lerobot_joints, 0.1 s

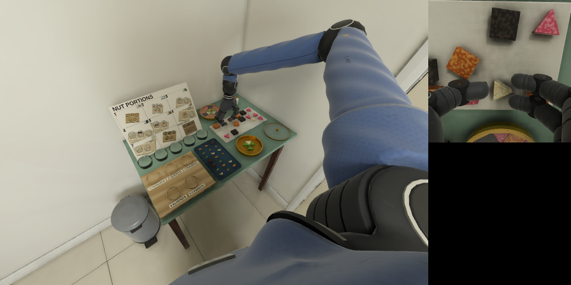R joints 99 52 -121 86 -66 7 29, 804 -500 837, -1 1 -100, -9 100 1, 26, tips 0 -25 159, 15 24 160, -15 23 160. Torso joints 724. Base. Camera 128 -45 1538, 59 -32 -74, -47 -88 0
{"j1.pos": 98.9, "j2.pos": 51.8, "j3.pos": -121.3, "j4.pos": 85.8, "j5.pos": -66.4, "j6.pos": 7.4, "j7.pos": 28.7, "grip.pos": 17, "thumb_x.pos": 0.0, "thumb_y.pos": -25.2, "thumb_z.pos": 158.6, "index_x.pos": 15.2, "index_y.pos": 23.6, "index_z.pos": 159.9, "middle_x.pos": -15.2, "middle_y.pos": 23.2, "middle_z.pos": 160.1, "t1.pos": 723.7, "forward.pos": 0.0, "left.pos": 0.0, "turn_left.pos": 0.0}

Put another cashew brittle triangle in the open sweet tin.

{"j1.pos": 98.2, "j2.pos": 50.9, "j3.pos": -121.0, "j4.pos": 84.2, "j5.pos": -65.9, "j6.pos": 7.2, "j7.pos": 28.5, "grip.pos": 17, "thumb_x.pos": 0.0, "thumb_y.pos": -25.3, "thumb_z.pos": 158.7, "index_x.pos": 15.2, "index_y.pos": 23.7, "index_z.pos": 159.8, "middle_x.pos": -15.2, "middle_y.pos": 23.4, "middle_z.pos": 160.0, "t1.pos": 723.7, "forward.pos": 0.1, "left.pos": 0.0, "turn_left.pos": 0.0}
